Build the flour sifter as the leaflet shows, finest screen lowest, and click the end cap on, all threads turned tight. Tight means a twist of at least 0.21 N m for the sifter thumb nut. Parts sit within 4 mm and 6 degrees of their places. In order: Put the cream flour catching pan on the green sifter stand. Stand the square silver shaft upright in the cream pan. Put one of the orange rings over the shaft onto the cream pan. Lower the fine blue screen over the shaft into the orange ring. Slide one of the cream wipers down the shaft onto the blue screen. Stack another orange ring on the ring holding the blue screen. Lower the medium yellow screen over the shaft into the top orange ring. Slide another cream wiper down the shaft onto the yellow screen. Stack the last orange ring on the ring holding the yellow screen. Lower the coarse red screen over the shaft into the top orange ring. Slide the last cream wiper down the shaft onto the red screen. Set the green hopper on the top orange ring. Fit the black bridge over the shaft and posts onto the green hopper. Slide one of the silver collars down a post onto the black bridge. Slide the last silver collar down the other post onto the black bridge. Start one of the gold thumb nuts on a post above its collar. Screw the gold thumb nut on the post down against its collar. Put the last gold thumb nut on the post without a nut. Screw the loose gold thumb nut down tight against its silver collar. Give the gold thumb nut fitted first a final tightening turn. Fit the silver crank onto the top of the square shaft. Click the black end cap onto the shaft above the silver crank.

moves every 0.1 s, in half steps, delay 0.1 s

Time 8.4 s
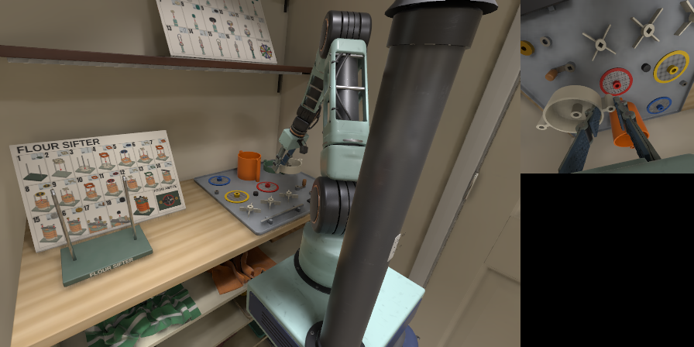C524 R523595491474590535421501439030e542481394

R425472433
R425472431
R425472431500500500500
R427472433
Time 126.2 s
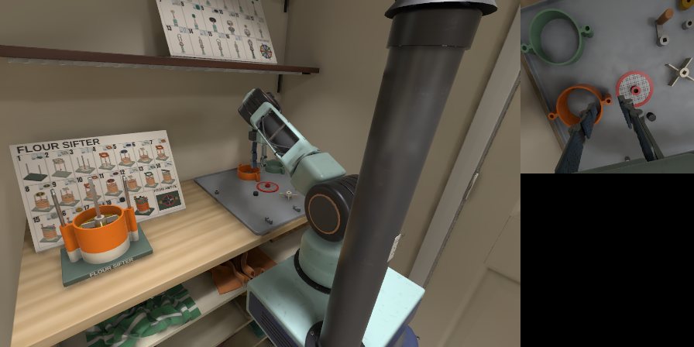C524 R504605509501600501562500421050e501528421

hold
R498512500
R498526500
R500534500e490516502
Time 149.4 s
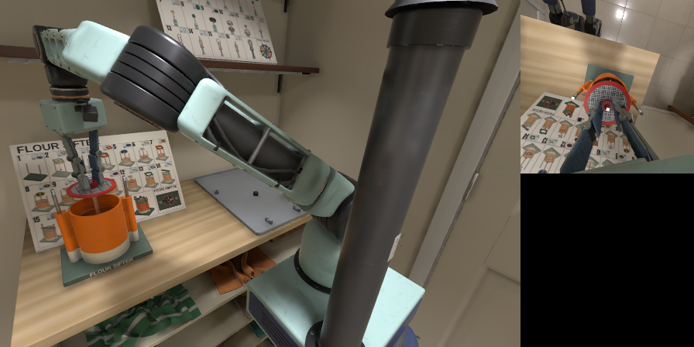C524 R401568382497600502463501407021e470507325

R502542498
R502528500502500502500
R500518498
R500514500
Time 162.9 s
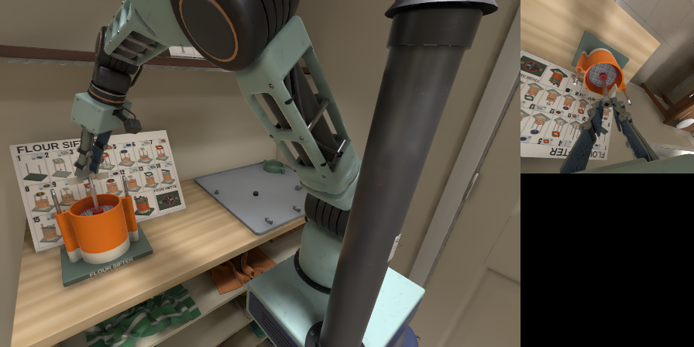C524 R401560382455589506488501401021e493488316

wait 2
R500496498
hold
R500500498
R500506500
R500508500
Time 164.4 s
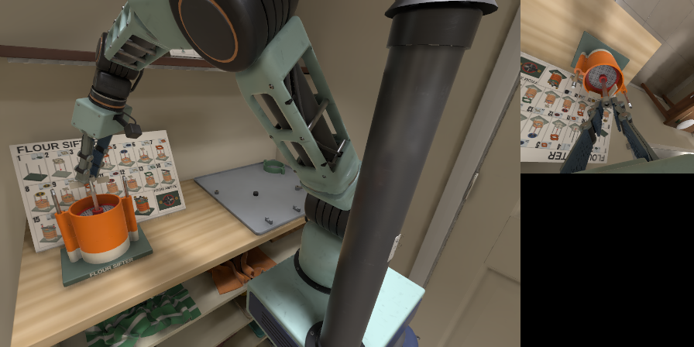C524 R401563382455589506489501401021e493488316

R500564500e484514494
R502564500e482516492
R502562500502502500500
R500550500
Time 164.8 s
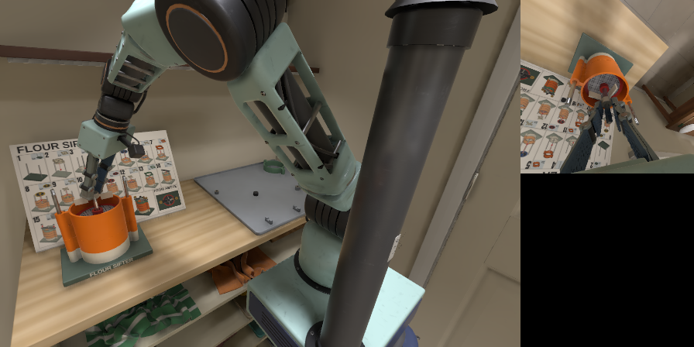C524 R401577382455589506488501401021e489491315

R502530500
hold
hold
hold
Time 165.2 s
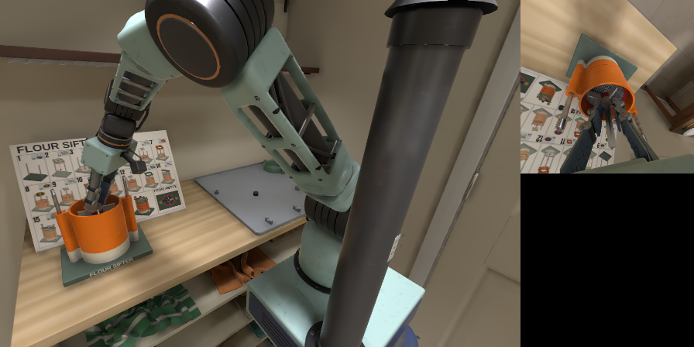C524 R401582382455589507488501401021e488492316

R498500500500500500513
hold
hold
hold
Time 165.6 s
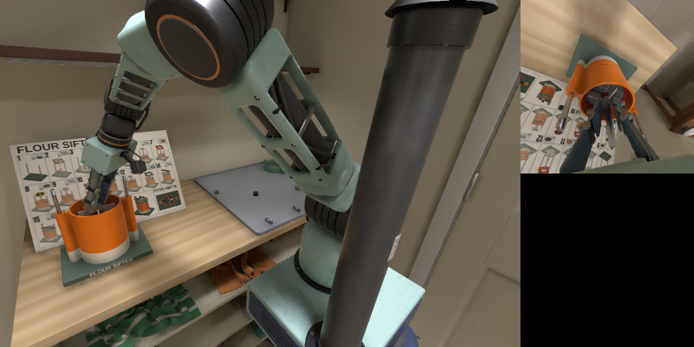C524 R401582382455589507488501401028e488492316

hold
hold
R500470500
R500440500e520486498
R502414500e524484498
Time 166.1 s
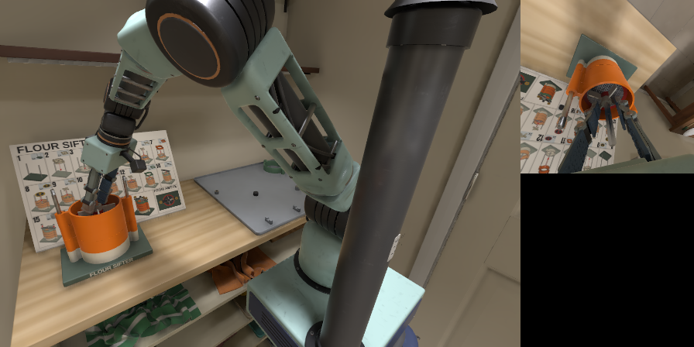C524 R401580382455589507488501401034e489491316

R504402504498502500500e524482500
R518412516496508498500e522482506
R536434532494514496500e516484512
R556468552492520494500e510488516
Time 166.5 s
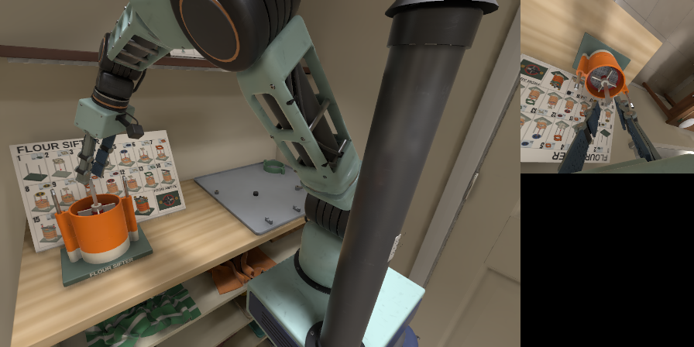C524 R403560384456589507485500401034e494487316

R569498565490526492516e502492520
R575516571490530492500e496494522
R579522573490530492500e490498522
R577524571490530492500
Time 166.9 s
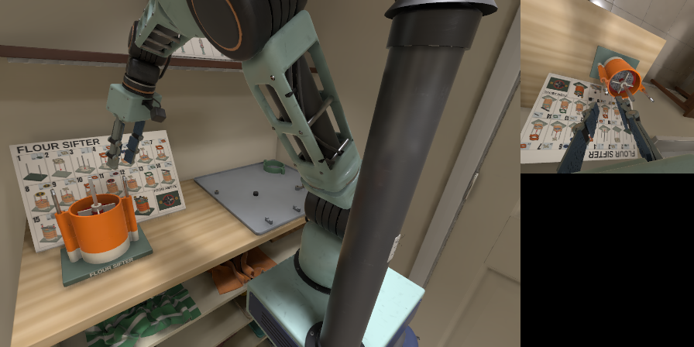C524 R417558397462592508467495406045e495485320

R579526573492532490500
R577524573494532490500e480504528
R579524573494532492500e476508530
R579526573494532492500e474508536
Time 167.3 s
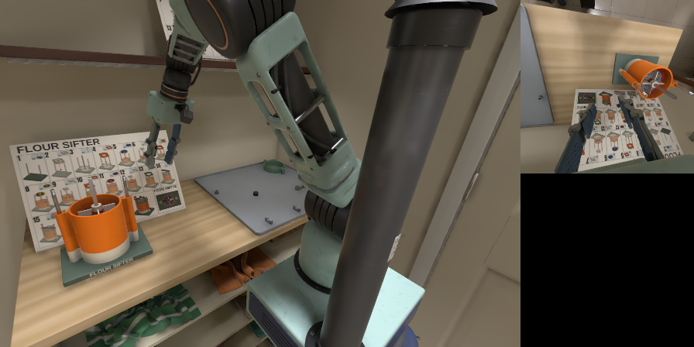C524 R437564414470595510443491419050e491485328

R577526571494532492500e474510540
R577524571496532492500e474512544
R579524571496532492500e474514546
R579524573496532492500e472516552
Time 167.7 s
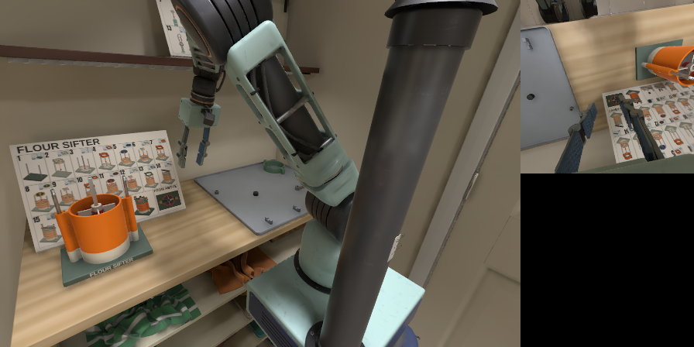C524 R455569430478597512424491435050e486487338

R579526573498532492500e472518556
R577524571498532494500e474520556
R577522571500532494500
R577524573500532492500
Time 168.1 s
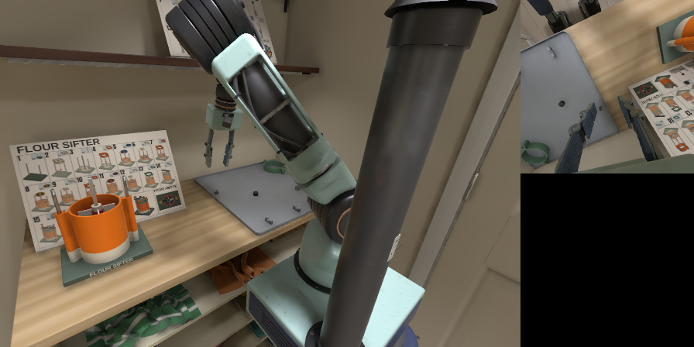C524 R470574444485598513412493453050e481490348

R577524573500532492500e481528566
R579524571502532494500e483530568
R579524571502534494500e487532570
R579524571502534494500e491534572
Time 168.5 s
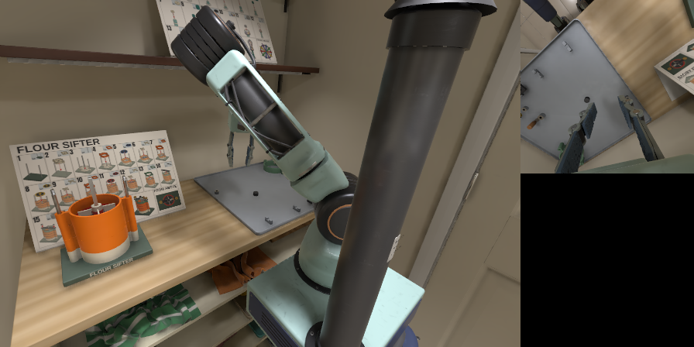C524 R490580461494599516402498479050e477498367

R575524573504532494500e495536572
R577524573504532494500e501536574
R579524571504532496500e507538574
R577524571506532496500e511540572
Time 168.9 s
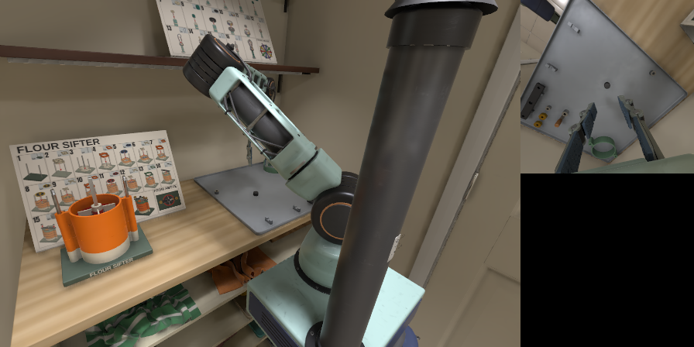C524 R505585475502599517400502501050e477504380

R579524573506532494500e515542572
R577524573508532494500e521540570
R577524571508532496500e525544568
R577522571508532496500e529548568
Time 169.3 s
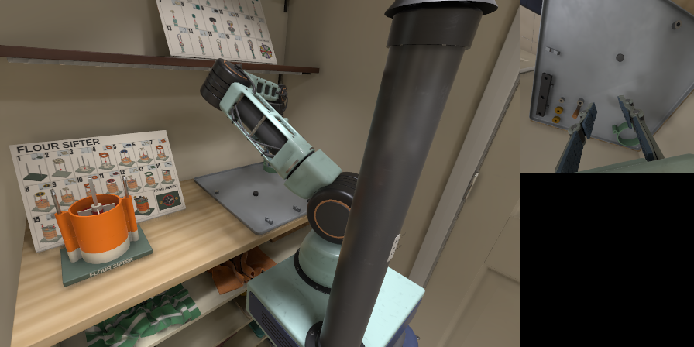C524 R523590491510598519403505526050e482513397

R575524575510532496500e535548568
R567526579510534496500e539552564
R555526584512534494500
R531524586512534494500
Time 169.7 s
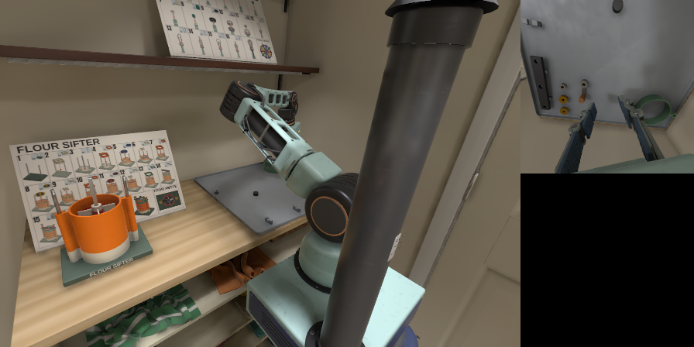C524 R540596507518596520413505550050e490525413

R505522586514534496500
R475522584514532496500
R451522580512528498500
R452524562510520498500
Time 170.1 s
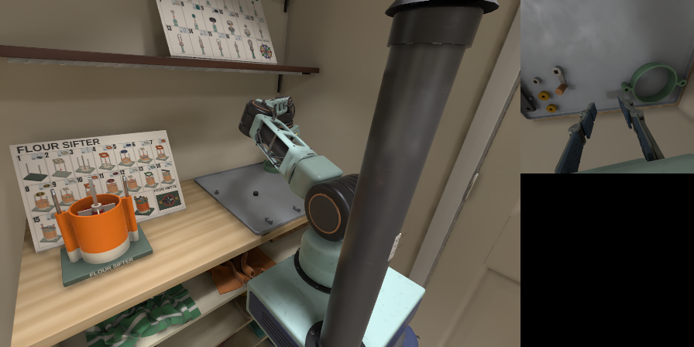C524 R542601525527594522429504570050e501538425

R468524540508512498500
R480514520506506500500
hold
hold
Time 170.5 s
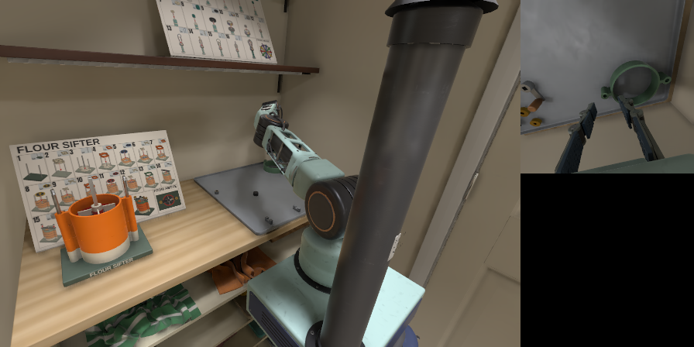C524 R535606534531592523438501578050e510546430

hold
hold
hold
R500514500
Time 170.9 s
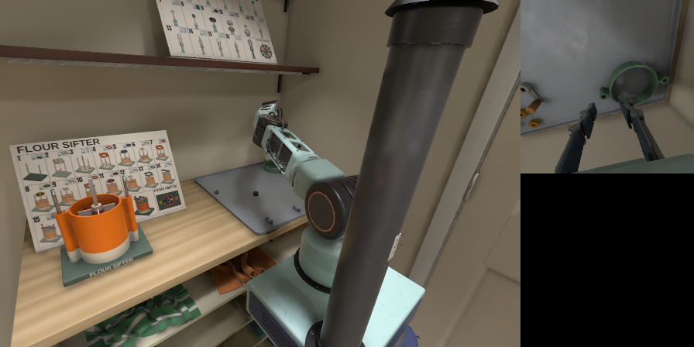C524 R534606534530592523438501578050e510546430

R500528500
R498534500
R498532502
R500530500e494520498
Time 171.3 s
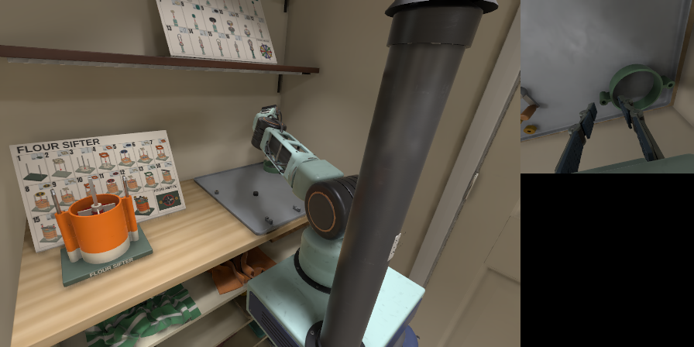C524 R534613534530592524437501578050e509549430

R502526500e494518498
R500516500
hold
hold
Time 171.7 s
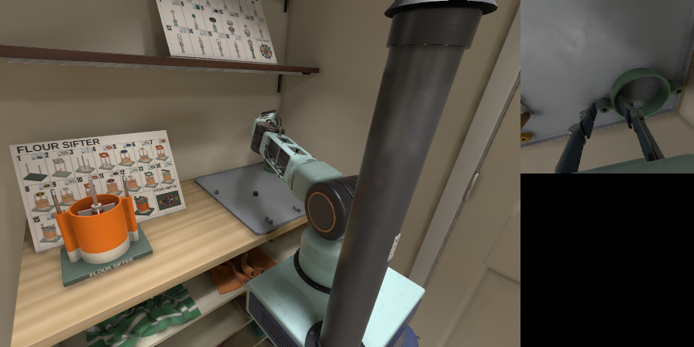C524 R534616534530592524437501578050e508551430

R500500500500500500460
R500500500500500500460
R500500500500500500460
R500498500500500500460
R500498500500500500469
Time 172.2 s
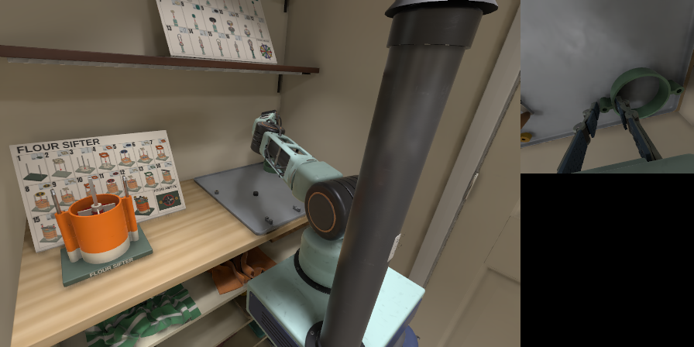C524 R534616534530592524437501578031e508551430

hold
R500500500
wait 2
R500472500
R496444494500498500500
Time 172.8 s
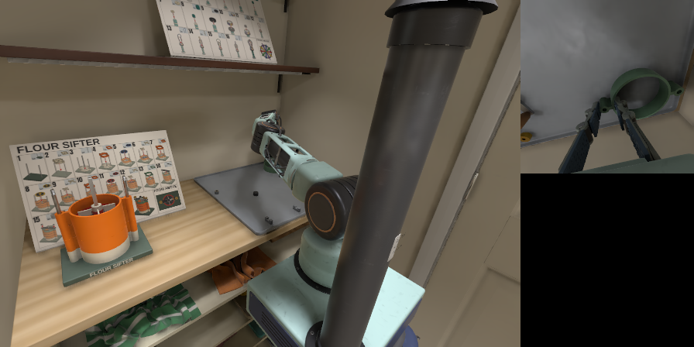C524 R534616534530592523437501578030e509550430

R484426472500494502500
R468428450498488502500
R455438430494482500500e414446439
R449450418494480500500e413450429
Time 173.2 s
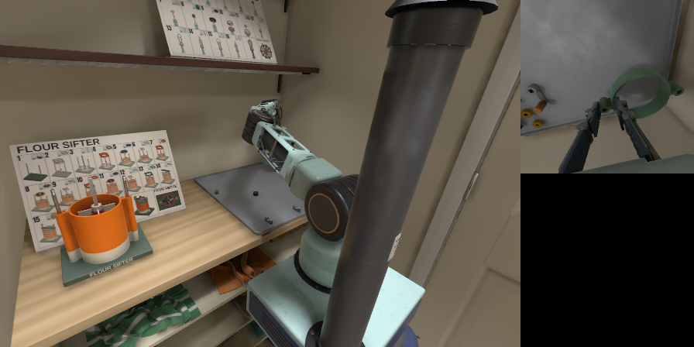C524 R531602529527593525434499575030e500540424

R447462412494478500500e419450421
R447468410492478500500e433452419
R447470410492478500500e445450420
R447470410494478502500e453450416
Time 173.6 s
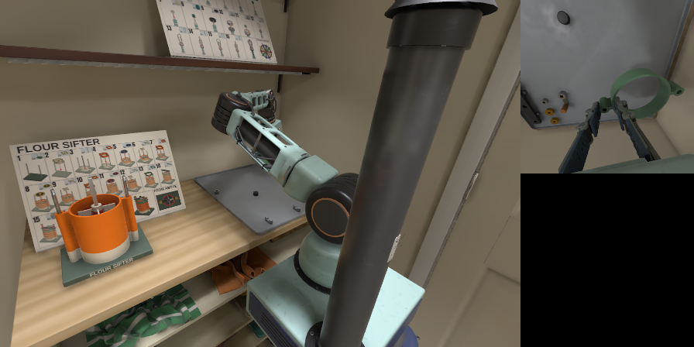C524 R520593511523594526422501563030e481529407

R445470408494478502500e459454414
R445470410494476502500e467454412
R445470410494476500500e473456410
R447472410494476500500e479460410
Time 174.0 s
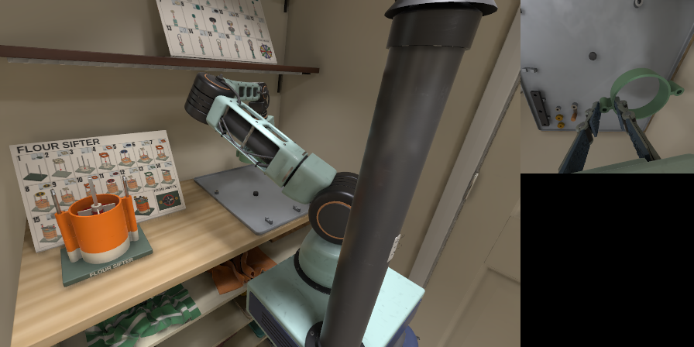C524 R506585489515595527411501546030e470515383

R445470410496476502500e487460406
R445470410496476502500e493462404
R445470408496478500500e499466404
R445470410496478500500e503470404
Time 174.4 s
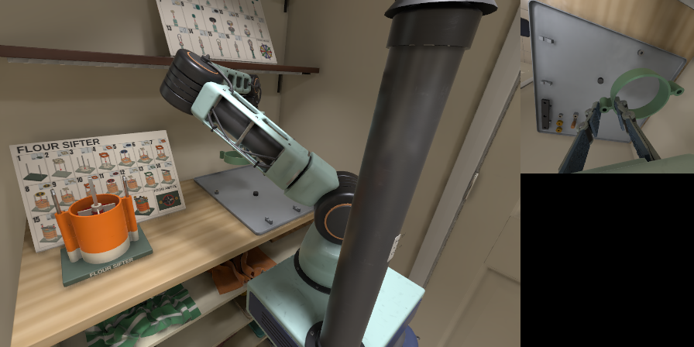C524 R494579469509596528404501529030e468507361

R445470410498476502500e509472404
R447470412498476502500e515476404
R445470412498476502500e519482406
R443470410498476500500e523486406
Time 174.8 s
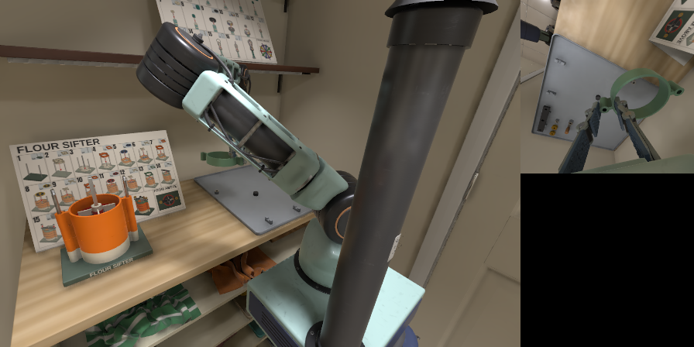C524 R482572449503596529401500512030e471502339

R445468410500476500500e527490408
R447470410500476502500e529494412
R445470410500476502500e531498414
R445470410500476500500e535502418
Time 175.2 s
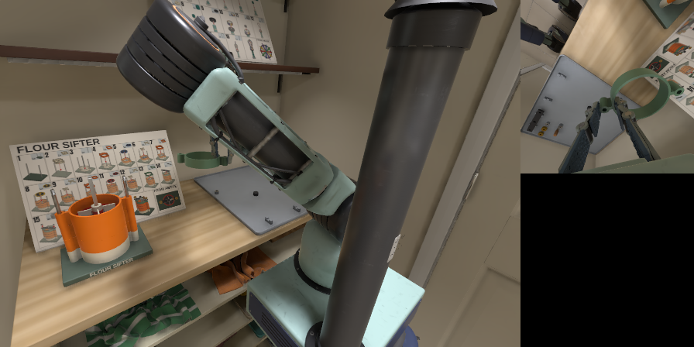C524 R470566430497596529400499494030e477501319

R445468410500476500500e537504422
R443468410500476502500e539508426
R443470412502476502500
R439472416502476500500
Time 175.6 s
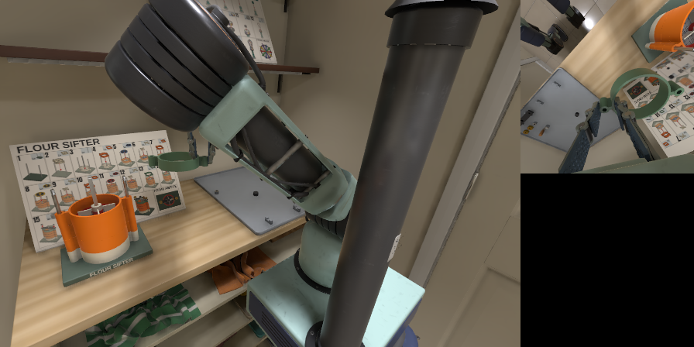C524 R458559410491595529403498476030e485502302

R431474421504474500500
R421478429504472502500
R408486445504472502500e506508484
R400494463504472502500e490508500
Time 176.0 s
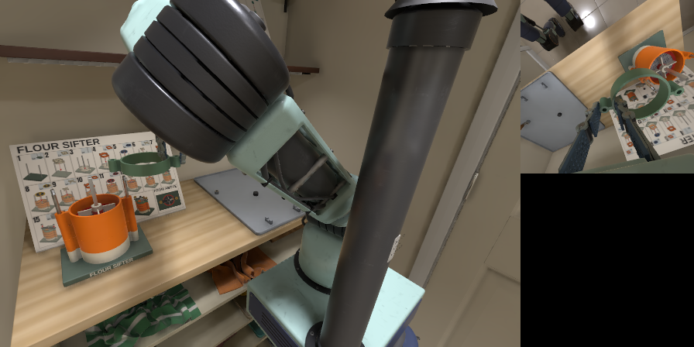C524 R444554395486594530409499459030e490504295

R396504483504474502500e478504516
R398506497504476504500e472504526
R418508505504482504500
R440506508504486504500
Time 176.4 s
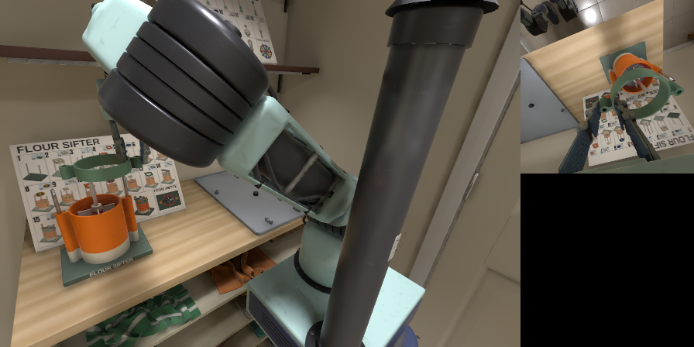C524 R422554390480593530418501442030e486506298

R468502506
hold
hold
R500500500
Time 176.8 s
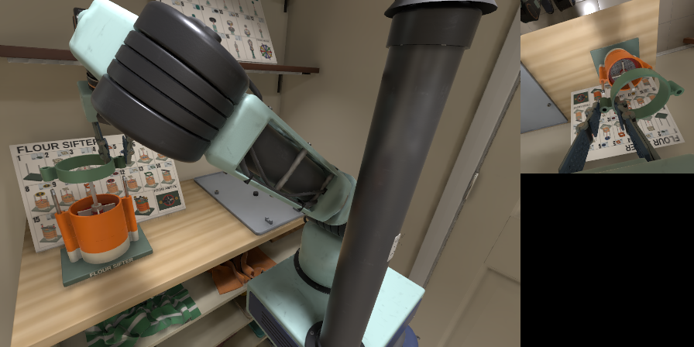C524 R414555391477592531422501438030e483506301

hold
R500504502
R500508502
R500510500
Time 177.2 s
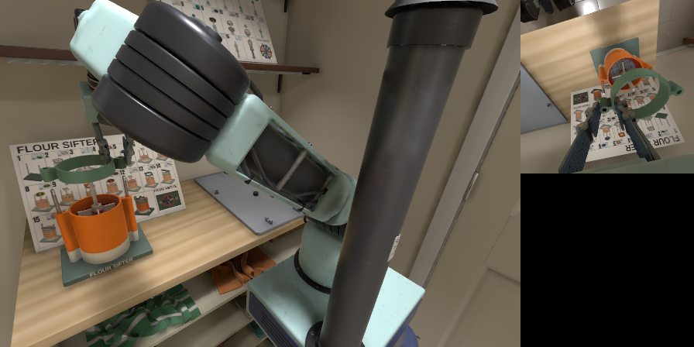C524 R414556391477592531422501438030e483506301

R500510500
R500510500500498500500
R500512500
R500512500
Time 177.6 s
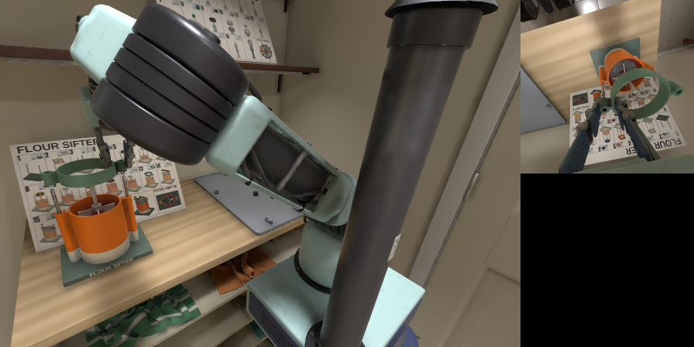C524 R414559391477592530422501437030e483507300

R500510500
R500510500
R500510500
R500510498
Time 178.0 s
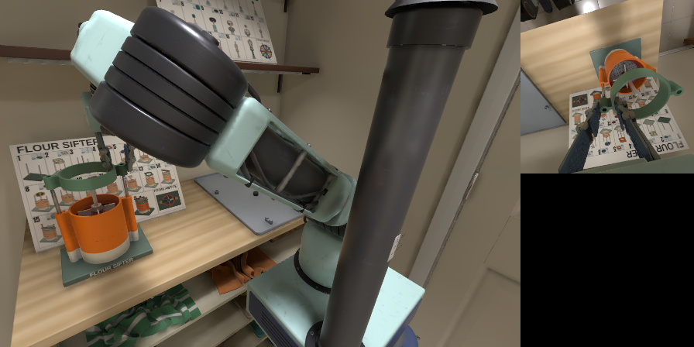C524 R414561391477592530422501437030e483507300

R500510498
R500512500
R500510502
R502506502
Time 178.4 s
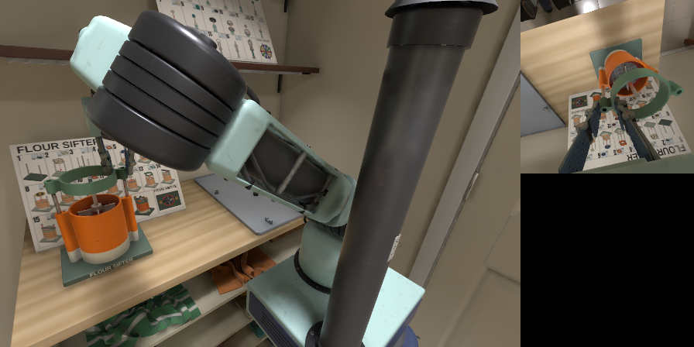C524 R414563391477592530422501437030e482508300

hold
R500500500
hold
R500502500
R500516500e494512494
R500532500
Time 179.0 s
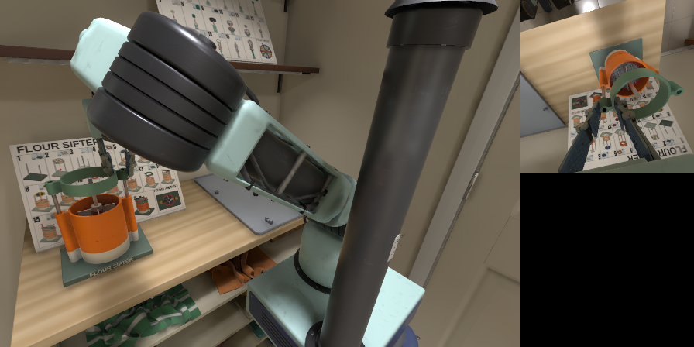C524 R414564391477592530422501437030e482508299

R500546500
R500566500
R500546500
R500530500
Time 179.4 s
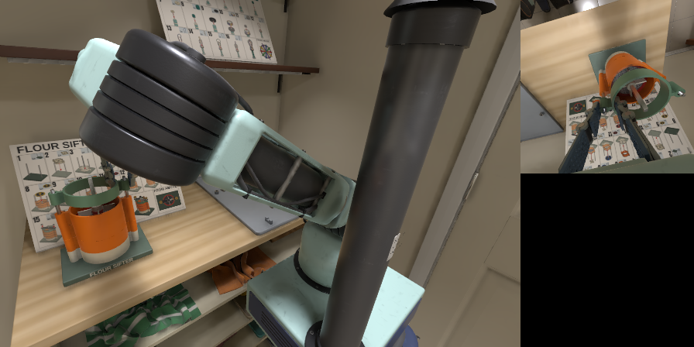C524 R414574391477592531422501437030e481512298

R500518500
hold
hold
hold
